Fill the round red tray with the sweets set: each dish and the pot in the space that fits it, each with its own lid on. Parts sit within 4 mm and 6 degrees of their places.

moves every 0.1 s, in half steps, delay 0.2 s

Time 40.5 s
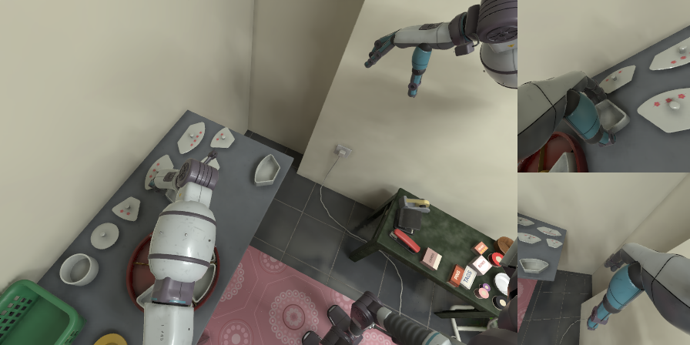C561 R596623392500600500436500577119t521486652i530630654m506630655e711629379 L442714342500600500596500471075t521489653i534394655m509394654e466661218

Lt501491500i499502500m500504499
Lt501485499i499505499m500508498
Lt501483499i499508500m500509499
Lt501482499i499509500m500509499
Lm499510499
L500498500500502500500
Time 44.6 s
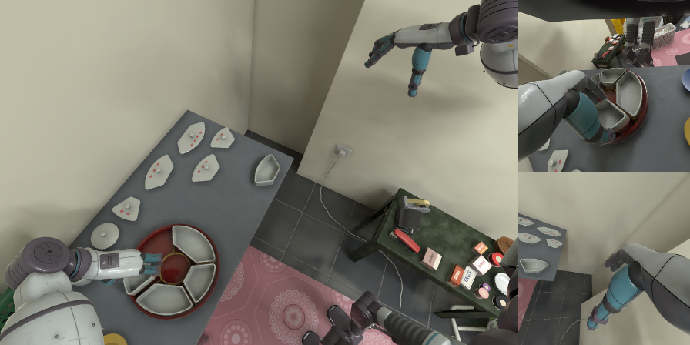C561 R596623392500600500436500577119t521486652i530630654m506630655e711629379 L426703274500600500405500469072t521488653i534396655m509396655e462641181

L500532500
L502526499
L502518499
L500510500
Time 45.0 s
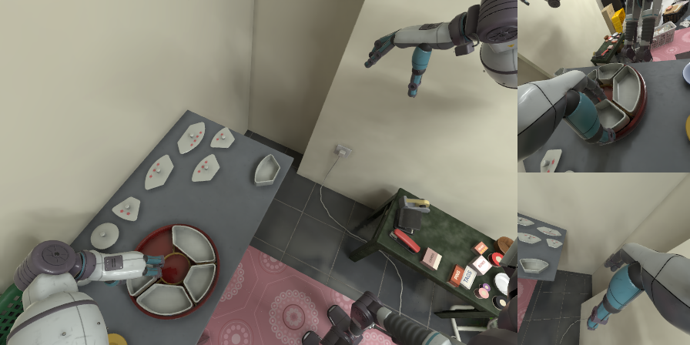C561 R596623392500600500436500577119t521486652i530630654m506630655e711629379 L426710274500600500405500469072t521488653i534396655m509396655e462643181

hold
hold
hold
hold
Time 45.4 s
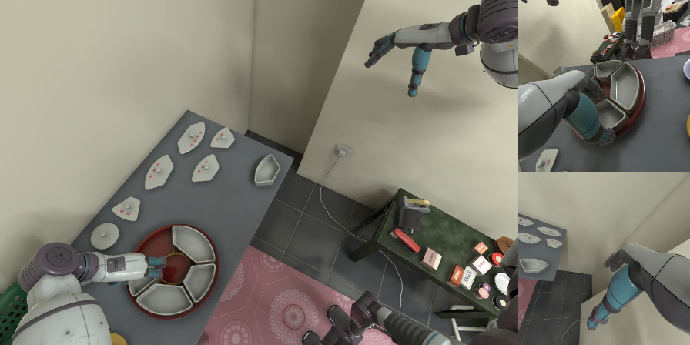C561 R596623392500600500436500577119t521486652i530630654m506630655e711629379 L427712274500600500405500469075t521490653i534395655m509394655e462644182

Lt500491500i500504500m500505500
Lt500501500i500501500m500501500
Li500499500m500499500
hold
Lt500500499i500499500m500499500
Lt500501500i500498500m500499500
Lt500505500i500494500m500495500
Lt500506501m500495500
Lt501504500
L501494502499498498500t501501500i500500499
L505482504i500501500
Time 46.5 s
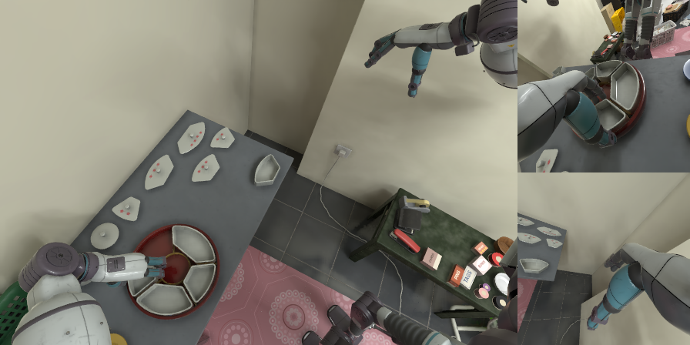C561 R596623392500600500436500577119t521486652i530630654m506630655e711629379 L426712274500600500405500469086t521496654i534389655m509389655e462644182

L515468516500490500500
L530458533500476500500e500482481
L552462552502462499500e502482473
L573478570502448499500e506490468
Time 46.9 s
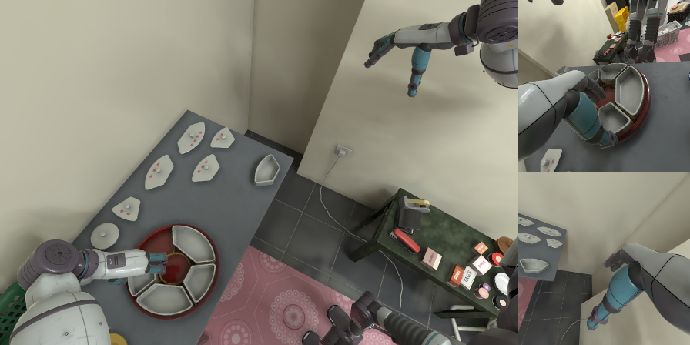C561 R596623392500600500436500577119t521486652i530630654m506630655e711629379 L430706278500600499408500461085t522495653i534390655m509389655e462642180

L587494584502438499500e507498470
L594500592502432499500e505498475
L593500590502432499500
L591498587504436500500
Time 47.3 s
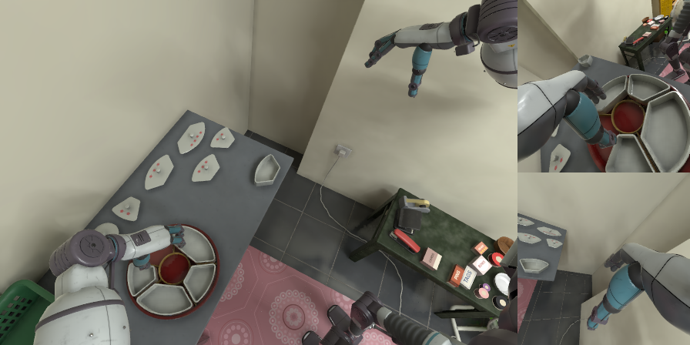C561 R596623392500600500436500577119t521486652i530630654m506630655e711629379 L446704294500600498432499427085t522495653i534390655m509389655e463640175

L586498583504440500500
L581500579504444500500
L577502576504446500500
L576502575503448501500
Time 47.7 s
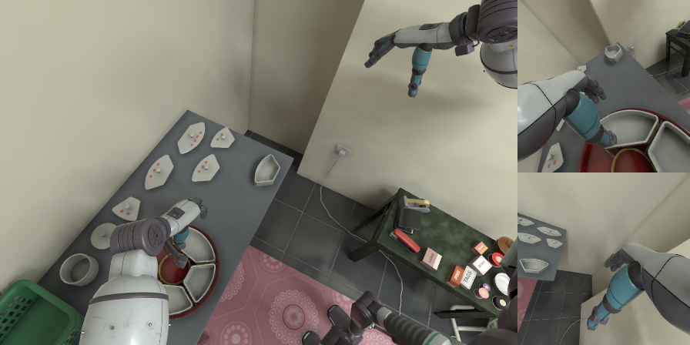C561 R596623392500600500436500577119t521486652i530630654m506630655e711629379 L464703312501600499470499405085t522495653i534390655m509389655e463642177

L579500575503448501500e502552556
L580500577501444502500e508568571
L585502581501440502500e511570595
L589498590502436503500e514564622
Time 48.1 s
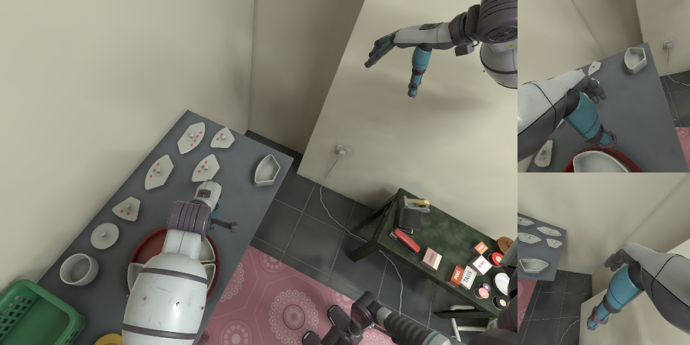C561 R596623392500600500436500577119t521486652i530630654m506630655e711629379 L480704327501600499509499400085t522495653i534390655m509389655e463651188

L594502594502432503500e523568647
L597502597499430503500e537568666
L596500595499432503500e552560678
L595498593499434503500e553524682
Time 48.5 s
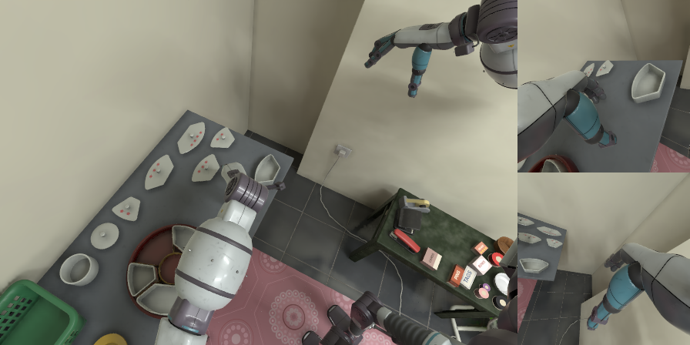C561 R596623392500600500436500577119t521486652i530630654m506630655e711629379 L498704346502600500554499416085t522495653i534390655m509389655e468664217

L587504584498440504500e557508670
L575506576499446506500e567512649
L556514554498460504500e563520607
L539518535499474503500e545516566
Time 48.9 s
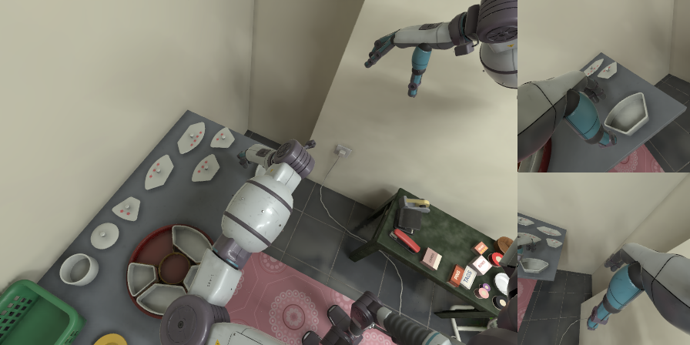C561 R596623392500600500436500577119t521486652i530630654m506630655e711629379 L515704364501600501584500446085t522495653i534390655m509389655e479669250

L517512515e523508533
L505506504499496503500
hold
L501502502500500500500
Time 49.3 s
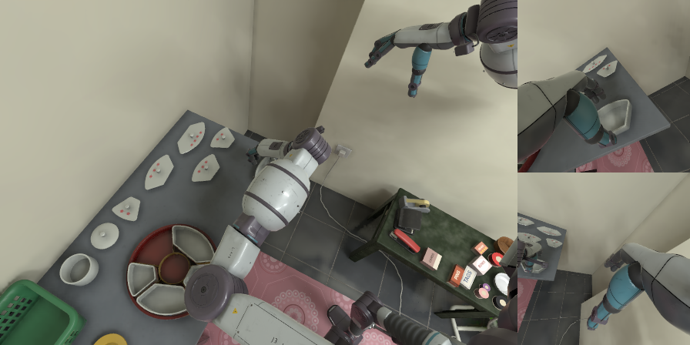C561 R596623392500600500436500577119t521486652i530630654m506630655e711629379 L520706368500600500590500457085t522495653i534390655m509389655e485671259

hold
L500500500
hold
hold
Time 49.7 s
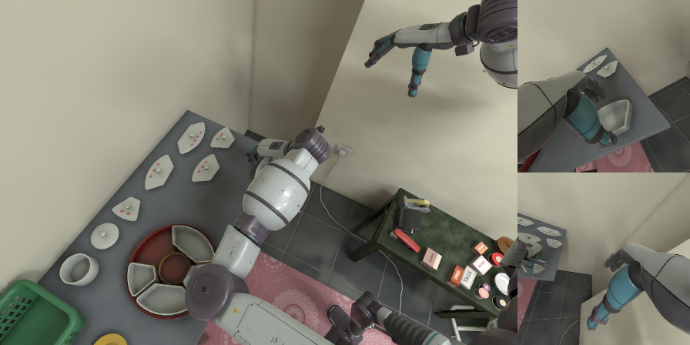C561 R596623392500600500436500577119t521486652i530630654m506630655e711629379 L520707369500600500590500457085t522495653i534390655m509389655e486671259

L499510498
L499522498
L499530498
L500530500t500499500m500502500
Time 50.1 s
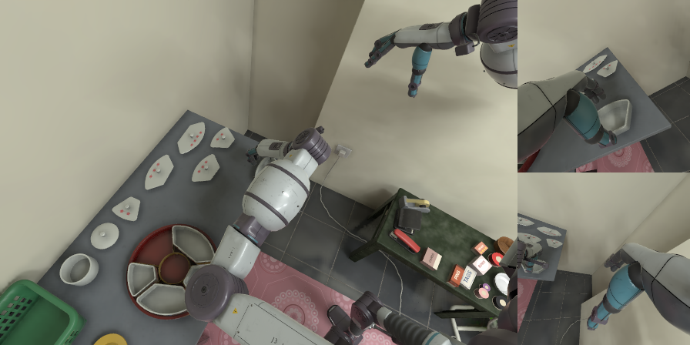C561 R596623392500600500436500577119t521486652i530630654m506630655e711629379 L520709368500600500590501457085t522495653i534390655m509389655e486672259

L500524500t500495500i500503500m500505500
L500516500t500492500i500507500m500508500
L500508500t500489500i500510500m500510500
Lt500489500i500510500m500511500
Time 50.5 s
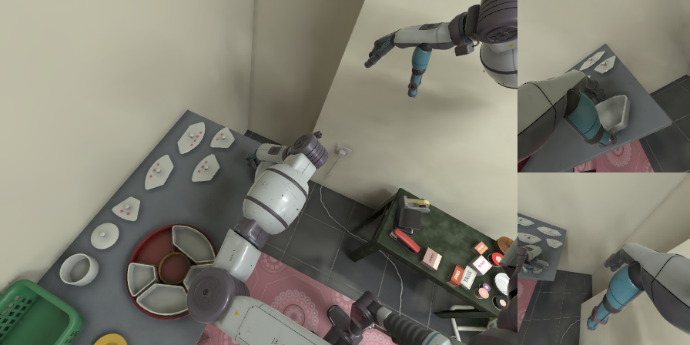C561 R596623392500600500436500577119t521486652i530630654m506630655e711629379 L520714368500600500590500457078t522491653i534392655m509393655e487675258

Lt500499500i500499500m500501499
Lt500492500i500501500m500503499
Lt500485499i499504499m500505498
Lt501483499i499506500m500508499
Lt501483499i499508500m500510499
Lt501483499i499509500
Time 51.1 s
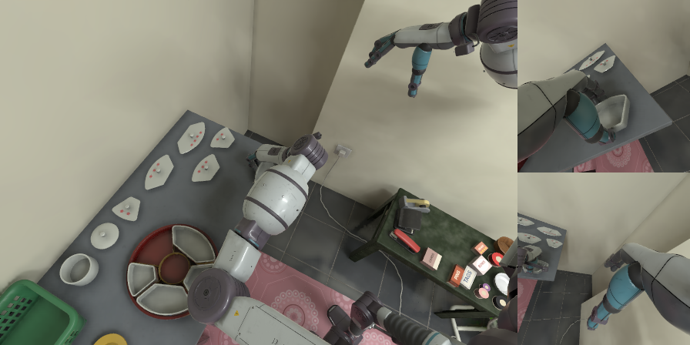C561 R596623392500600500436500577119t521486652i530630654m506630655e711629379 L520714368500600500590500457071t522488653i533396655m509396655e487675258

L497498499
L490490492m500510498
L478474483500502500500e478482481
L457450466500504500500e461468461
L436432448499506498500e448460441
L420436435499508498500e441462419
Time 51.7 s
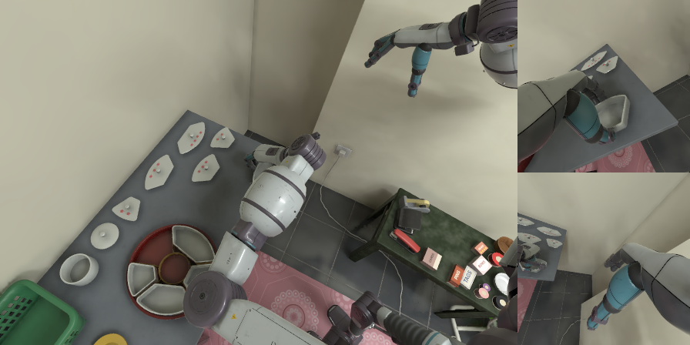C561 R596623392500600500436500577119t521486652i530630654m506630655e711629379 L515709365499600500590501456071t522488653i533396655m509397655e482672253

L409452428499508498500e442464402
L404474424500508500500e448470389
L402486425500510500500e456472383
L405498423499510498500e464474381
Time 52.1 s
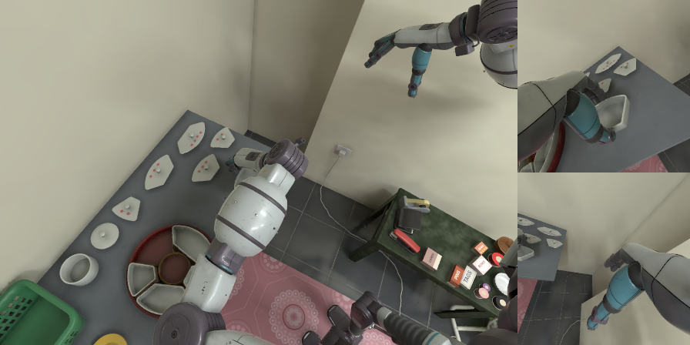C561 R596623392500600500436500577119t521486652i530630654m506630655e711629379 L497699350500600500587500450071t522488653i533396655m509397655e471664234

L405498426500508500500e469470382
L405500423500508500500e477468382
L405498423500508500500e483466385
L404498424502508499500e488460389
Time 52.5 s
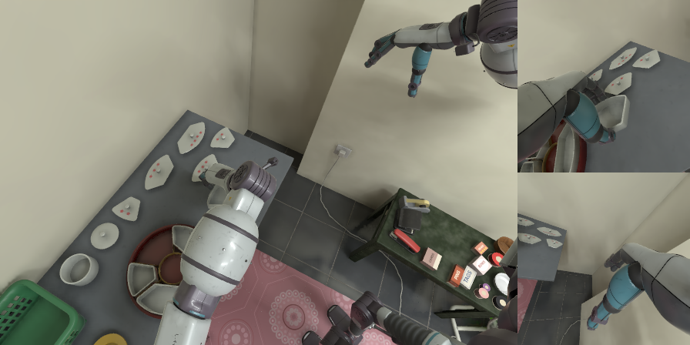C561 R596623392500600500436500577119t521486652i530630654m506630655e711629379 L478699334500600500583500444071t522488653i533396655m509397655e465658209

L405500426502510499500
L404498424500510500500
L404498424500508500500
L405500423500508500500
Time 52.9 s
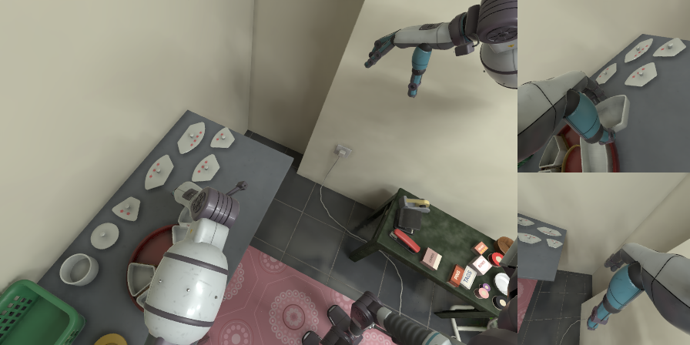C561 R596623392500600500436500577119t521486652i530630654m506630655e711629379 L458699318500600500579500439071t522488653i533396655m509397655e463650187

L407500424500508500500e508454416
L416502432502508499500
L427504442502506499500
L449512457500504500500
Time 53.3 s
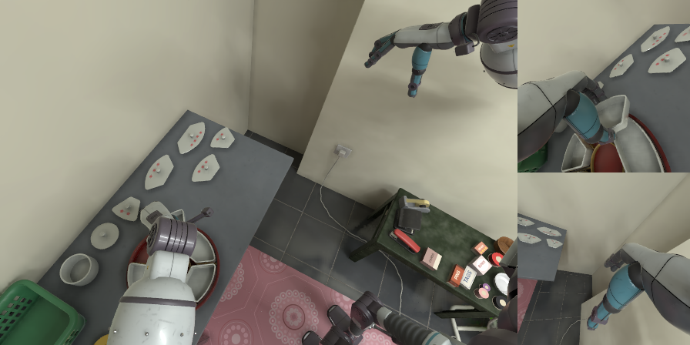C561 R596623392500600500436500577119t521486652i530630654m506630655e711629379 L439699303500600500575500434071t522488653i533396655m509397655e465642169

L467514474
L486510490500502500500
hold
L500498500
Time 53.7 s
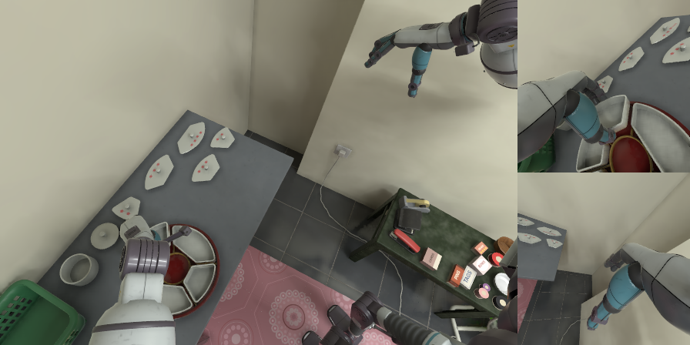C561 R596623392500600500436500577119t521486652i530630654m506630655e711629379 L431701296501600500573499432071t522488653i533396655m509397655e467640164

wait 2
L500504500
L500512500501500502500
L500522500
L500528500
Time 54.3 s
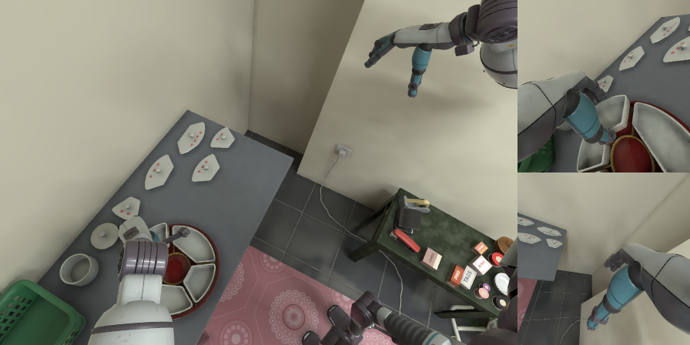C561 R596623392500600500436500577119t521486652i530630654m506630655e711629379 L431702296500600500573500432071t522488653i533396655m509397655e467640164

L500532500
L502530499
L502524499
L500518500
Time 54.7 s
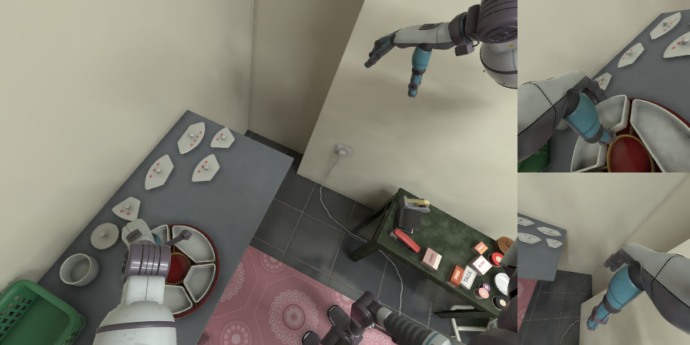C561 R596623392500600500436500577119t521486652i530630654m506630655e711629379 L431708296500600500573500432071t522488653i533396655m509397655e467642164

L500512500
hold
L500500500
hold
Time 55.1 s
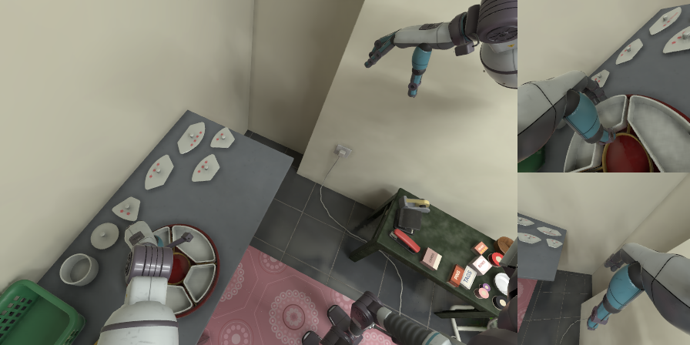C561 R596623392500600500436500577119t521486652i530630654m506630655e711629379 L431712296500600500573500432071t522488653i533396655m509397655e467643164

Lt500482498i500507499
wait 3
Lt500487499i500506500m500507499
L500498500t500496500i500502500m500502500
Lt500501500i500499500m500499500
hold
Li500499500m500499500
Lt500501500i500499500m500499500
Lt500503500i500497500m500497500
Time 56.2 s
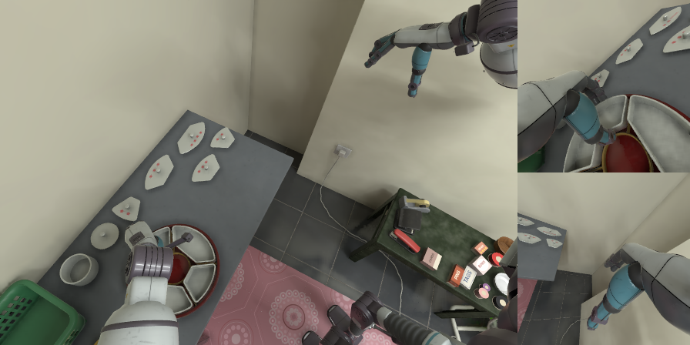C561 R596623392500600500436500577119t521486652i530630654m506630655e711629379 L431711296500600500573500432075t522490653i534395654m509395655e467643164

Lt500506500i500494500m500494500
Lt500505500m500495500
L500498500t500503500i500497500
L497490499
L494478499i500499500m500499500
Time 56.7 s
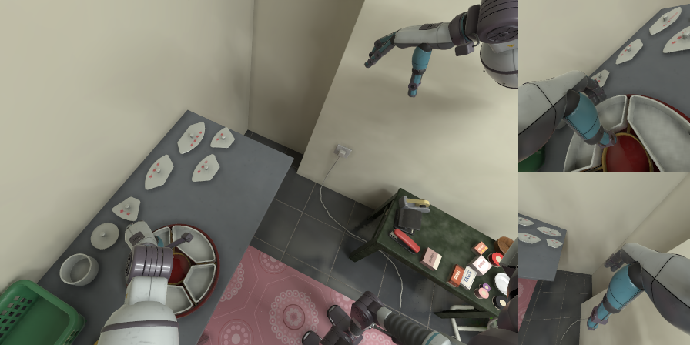C561 R596623392500600500436500577119t521486652i530630654m506630655e711629379 L431711296500600500573500432086t522495653i534389655m509389655e467643164

L479462492499498498500t500503500i500496500m500496500
L456452483499496498500e497474492
L427460475500494500500e497474492
L408478471500492500500
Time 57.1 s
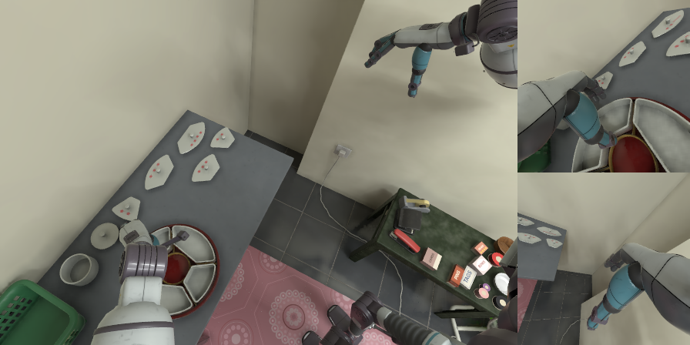C561 R596623392500600500436500577119t521486652i530630654m506630655e711629379 L427704294500600500574500433091t522498653i534386655m509386655e467640163

L397496466500492500500
L392498465500492500500
L389500464501490502500
L392500465501490502500
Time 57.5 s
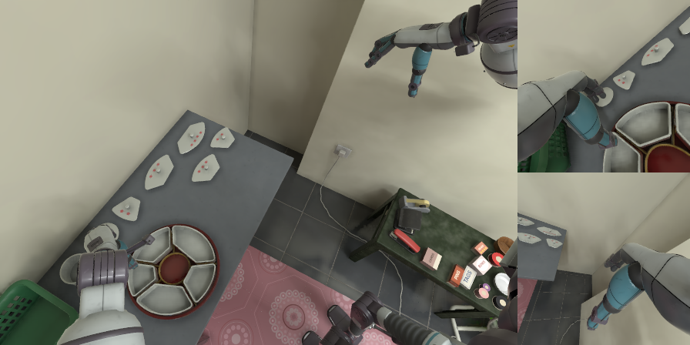C561 R596623392500600500436500577119t521486652i530630654m506630655e711629379 L403701287501600500578499438092t522498653i534386655m509386655e467638163

L402500465501492502500e494498516
L414500470501494502500
L437502479499494503500
L461506487
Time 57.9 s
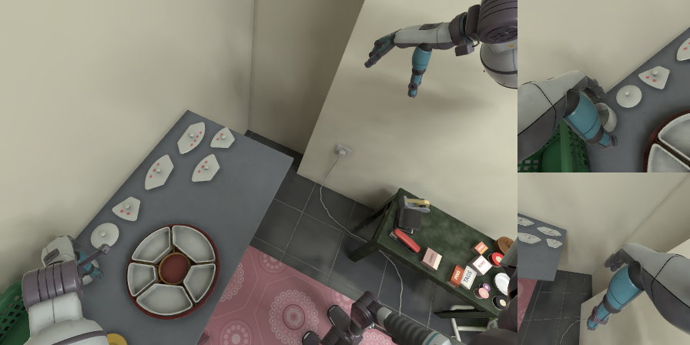C561 R596623392500600500436500577119t521486652i530630654m506630655e711629379 L385701280501600501581499442092t522498653i534385655m509386655e465639167

L482504495
hold
hold
hold
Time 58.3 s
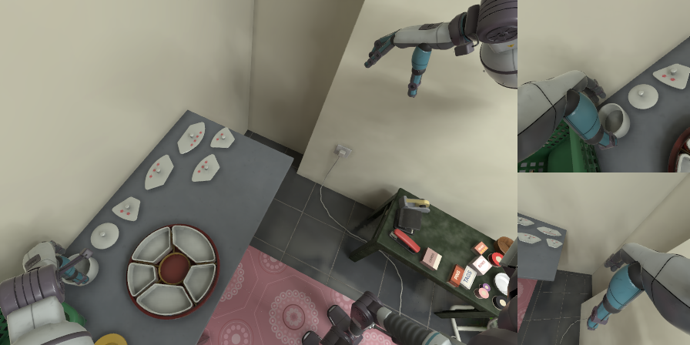C561 R596623392500600500436500577119t521486652i530630654m506630655e711629379 L380702279501600500582500443092t522498653i534385655m509386655e465639168

hold
L500512500
L502522499
L502530499
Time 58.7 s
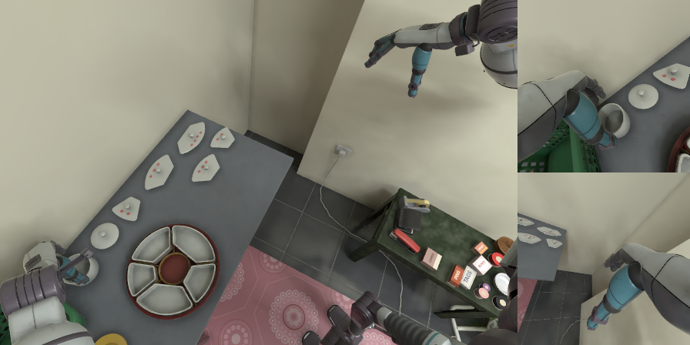C561 R596623392500600500436500577119t521486652i530630654m506630655e711629379 L380703279500600500582500443092t522498653i534385655m509386655e465640168

L501528497t500498500i500502500m500502500
L500524500t500494500i500506500m500505500
L500516500t500491500i500509500m500508500
L500510500t500489500i500510500m500510500
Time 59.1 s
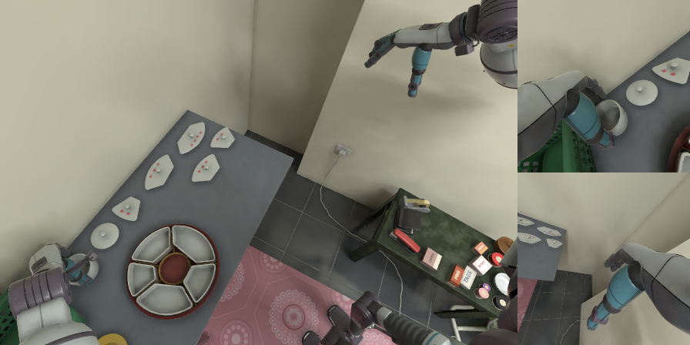C561 R596623392500600500436500577119t521486652i530630654m506630655e711629379 L380709278500600500582500443088t522496653i534388655m509387655e465641168

Lt499500500i500501500m500501500
Lt500497500i499501500m500500499
Lt500490500i499504500m500503499
Lt501483500i499508500m500507499
Lt501485500
Lt501483499i499511500m500509499
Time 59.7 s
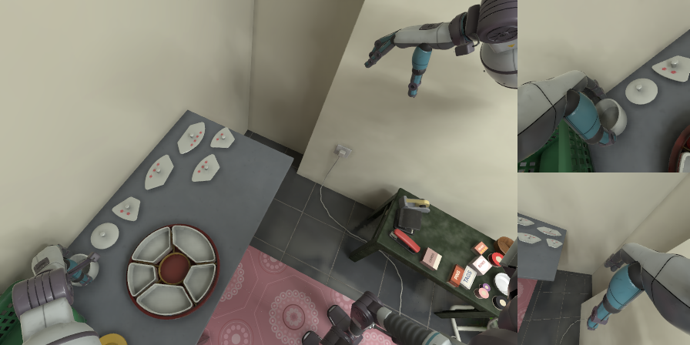C561 R596623392500600500436500577119t521486652i530630654m506630655e711629379 L380710278500600500582500443077t521490653i534392654m509392654e465642169

hold
L503498501
L513488501500504500500
L529474501500512500500
L558448501501526502500
L585428503500538500500
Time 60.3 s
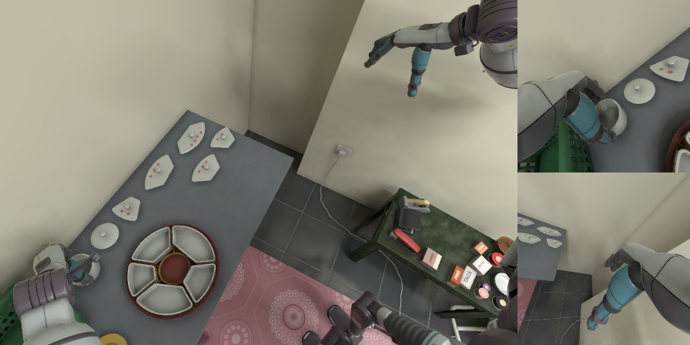C561 R596623392500600500436500577119t521486652i530630654m506630655e711629379 L383708279500600500580500440077t521490653i534393654m509393654e466641167

L608428502502548499500
L624442504501554497500
L629468505501558497500
L627484506501558497500e515470460
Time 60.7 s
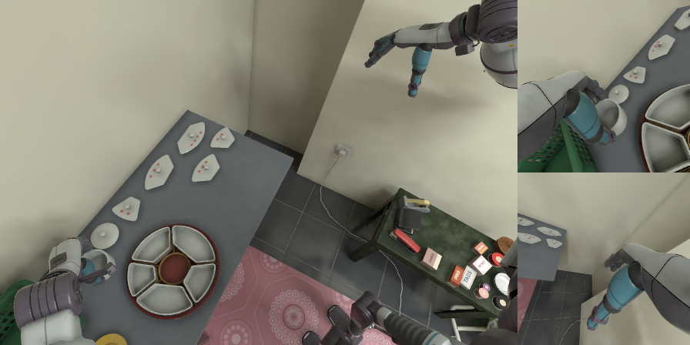C561 R596623392500600500436500577119t521486652i530630654m506630655e711629379 L404695279499600500557501418076t522490653i534393654m509393654e469633155

L629496505501558497500
L628498504501558497500
L616504504500554496500
L600512505500546496500
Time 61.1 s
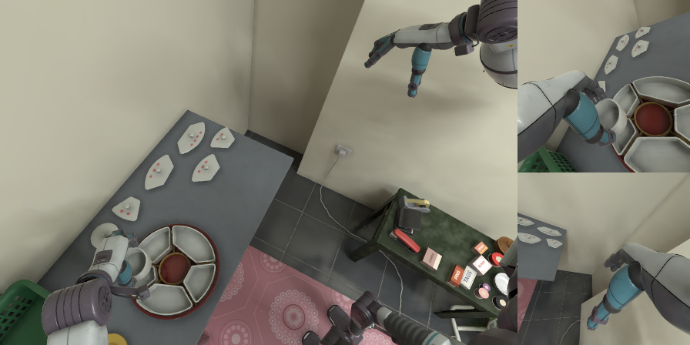C561 R596623392500600500436500577119t521486652i530630654m506630655e711629379 L431693280498600500518500402076t522490653i534393654m509393654e472628148

L571518504500532496500
L544518502501520497500
L520510501501510497500
L508504502
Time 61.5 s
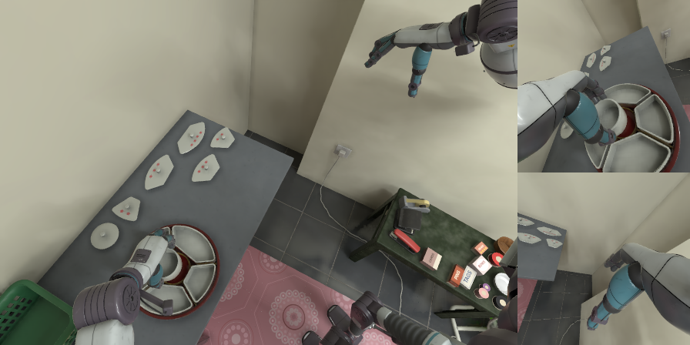C561 R596623392500600500436500577119t521486652i530630654m506630655e711629379 L447696281499600500494500400076t522490653i534393654m509393654e472628147

hold
hold
L500498500
hold
hold
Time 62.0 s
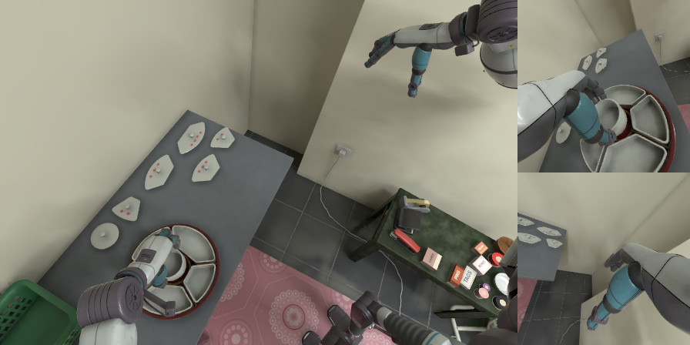C561 R596623392500600500436500577119t521486652i530630654m506630655e711629379 L448697281500600500492500400076t522490653i534393654m509393654e472629148

L500504500
L500512500499500498500
L500524500
L500530500
L500534500
L499532498
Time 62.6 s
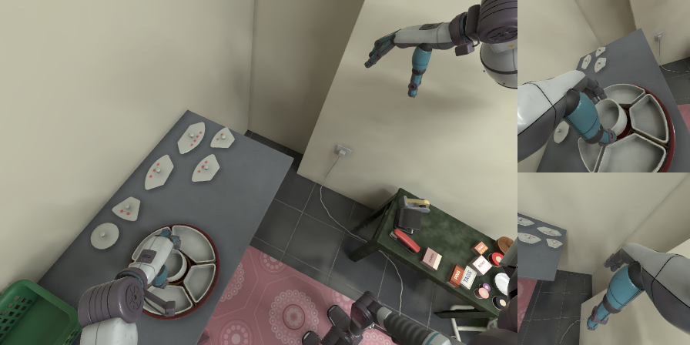C561 R596623392500600500436500577119t521486652i530630654m506630655e711629379 L448700281501600500492500400076t522490653i534393654m509393654e472630148

L499526498
L500518500
L500510500
hold
